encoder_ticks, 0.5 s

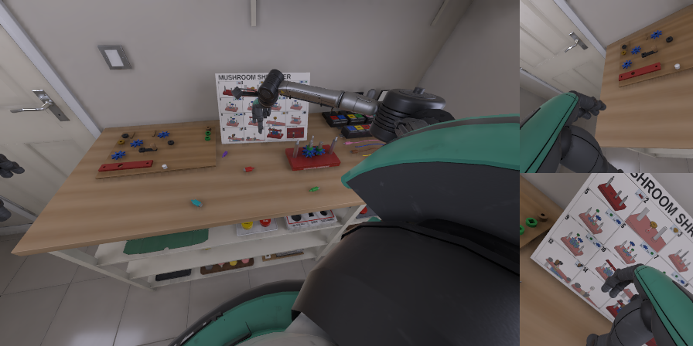R joints 71 66 -73 86 -126 62 -127, 577 -429 137, 0 1 -100, 90 -44 0, 61, tips 15 8 125, 24 85 126, 6 85 125, -10 40 66, -21 39 60. L joints 53 41 -30 118 44 -104 42, 486 188 279, 0 0 -100, -100 0 0, 96, tips 15 12 123, 21 -106 124, 4 -106 125, -13 -107 122, -28 -104 102. Torso joints 352. Base. Head -37 46. Camera 78 -50 529, 53 -42 -74, -60 -80 2
2856,2800,1218,3028,611,2755,600,61,15,8,125,24,85,126,6,85,125,-10,40,66,-21,39,60,2653,2519,1705,3392,2553,862,2522,96,15,12,123,21,-106,124,4,-106,125,-13,-107,122,-28,-104,102,352,0,0,2048,1626,2571

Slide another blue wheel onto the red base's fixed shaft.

2857,2802,1218,3030,611,2756,601,61,15,8,125,24,85,125,6,85,125,-10,40,66,-21,39,60,2653,2520,1705,3393,2554,861,2522,96,15,12,123,21,-106,124,4,-106,125,-13,-107,122,-28,-104,102,352,77,72,2171,1625,2569
